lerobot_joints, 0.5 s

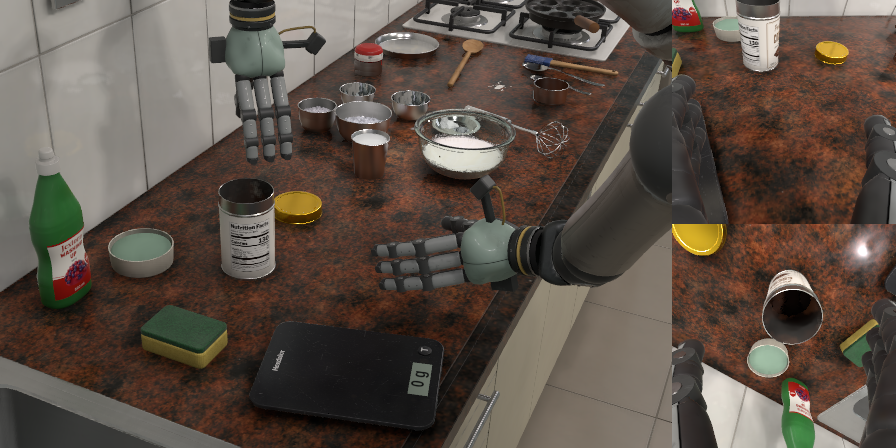R joints 126 6 126 69 65 47 106, 593 -497 1126, 0 1 -100, 0 100 1, 126, tips 0 -75 145, 23 74 147, 0 74 147, -23 74 147. L joints 106 -15 -132 110 12 -57 -149, 425 -296 1025, 52 -79 -32, -84 -54 -1, 126, tips 0 76 145, 23 -74 147, 0 -74 147, -23 -74 147. Torso joints 769. Camera 878 650 1657, -29 -82 -50, -95 32 2
{"right_j1.pos": 126.1, "right_j2.pos": 6.2, "right_j3.pos": 126.4, "right_j4.pos": 69.1, "right_j5.pos": 65.2, "right_j6.pos": 47.1, "right_j7.pos": 106.1, "right_grip.pos": 100, "right_thumb_x.pos": 0.0, "right_thumb_y.pos": -75.3, "right_thumb_z.pos": 145.1, "right_index_x.pos": 23.0, "right_index_y.pos": 73.6, "right_index_z.pos": 146.7, "right_middle_x.pos": 0.0, "right_middle_y.pos": 73.6, "right_middle_z.pos": 146.7, "right_ring_x.pos": -23.0, "right_ring_y.pos": 73.6, "right_ring_z.pos": 146.7, "left_j1.pos": 106.2, "left_j2.pos": -14.7, "left_j3.pos": -132.3, "left_j4.pos": 110.5, "left_j5.pos": 12.4, "left_j6.pos": -56.9, "left_j7.pos": -149.3, "left_grip.pos": 100, "left_thumb_x.pos": 0.0, "left_thumb_y.pos": 75.7, "left_thumb_z.pos": 144.9, "left_index_x.pos": 23.0, "left_index_y.pos": -74.1, "left_index_z.pos": 146.5, "left_middle_x.pos": 0.0, "left_middle_y.pos": -74.1, "left_middle_z.pos": 146.5, "left_ring_x.pos": -23.0, "left_ring_y.pos": -74.1, "left_ring_z.pos": 146.5, "t1.pos": 769.4}

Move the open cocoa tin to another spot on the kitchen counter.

{"right_j1.pos": 117.0, "right_j2.pos": 5.5, "right_j3.pos": 128.8, "right_j4.pos": 68.7, "right_j5.pos": 59.9, "right_j6.pos": 39.1, "right_j7.pos": 104.5, "right_grip.pos": 80, "right_thumb_x.pos": 0.0, "right_thumb_y.pos": -60.0, "right_thumb_z.pos": 145.5, "right_index_x.pos": 23.0, "right_index_y.pos": 56.4, "right_index_z.pos": 147.1, "right_middle_x.pos": 0.0, "right_middle_y.pos": 56.4, "right_middle_z.pos": 147.1, "right_ring_x.pos": -23.0, "right_ring_y.pos": 56.4, "right_ring_z.pos": 147.1, "left_j1.pos": 106.2, "left_j2.pos": -14.7, "left_j3.pos": -132.1, "left_j4.pos": 110.5, "left_j5.pos": 12.2, "left_j6.pos": -57.0, "left_j7.pos": -149.2, "left_grip.pos": 100, "left_thumb_x.pos": 0.0, "left_thumb_y.pos": 75.8, "left_thumb_z.pos": 144.9, "left_index_x.pos": 23.0, "left_index_y.pos": -74.1, "left_index_z.pos": 146.5, "left_middle_x.pos": 0.0, "left_middle_y.pos": -74.1, "left_middle_z.pos": 146.5, "left_ring_x.pos": -23.0, "left_ring_y.pos": -74.1, "left_ring_z.pos": 146.5, "t1.pos": 769.5}
